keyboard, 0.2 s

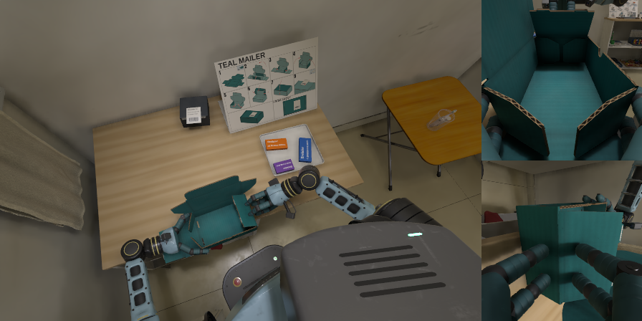R 36 825 210, -77 56 -30, -52 -83 -20, 27, tips 19 -21 131, 19 22 131, -19 19 131, -19 -21 131. L -152 869 139, 92 21 34, 35 0 -94, 112, tips 19 73 126, 19 -76 125, -19 -72 127, -19 71 127. Base. Camera 1701, -1 90 43, 100 1 0

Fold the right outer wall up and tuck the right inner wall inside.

R> a3 f2 s1 i2 l4 x1 L> x1 index 0 -2 -1 ring 0 0 -1
